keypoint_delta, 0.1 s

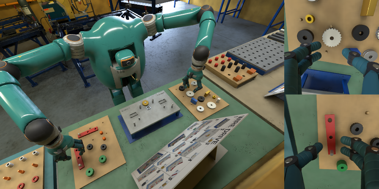R -351 589 193, 0 100 0, 84 0 55, 34, tips 0 -26 146, 12 25 146, -12 25 146. L 257 582 564, 0 100 0, 59 0 -81, 40, tips 0 29 145, 12 -28 147, -12 -28 147. Base. Camera 650, -5 74 67, 100 7 0

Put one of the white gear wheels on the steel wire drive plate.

R500500500500500500500500500t500499500i500500500m500500500 L511506504499500504501500494t500500500i500501500m500500500 B500500500
